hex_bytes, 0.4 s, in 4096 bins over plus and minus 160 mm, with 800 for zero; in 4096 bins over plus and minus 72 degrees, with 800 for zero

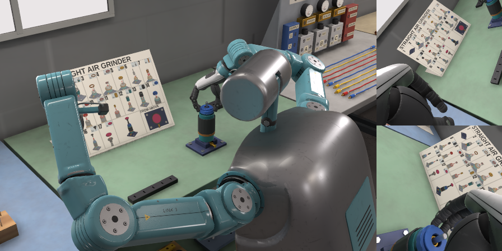R 53 710 1431, 0 100 2, -98 0 20, 40, tips 14 18 124, 24 73 125, 6 73 125. L -264 569 944, 0 100 0, 19 0 -98, 3, tips 15 -34 124, 16 -60 126, 6 -44 74. Base. Camera 861, -1 48 88, 100 1 0

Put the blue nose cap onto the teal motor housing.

7F6805802812808CE9BD08148037FF7F87FD7F4800800800800800800800800800F75800800800800800800800800800800800800
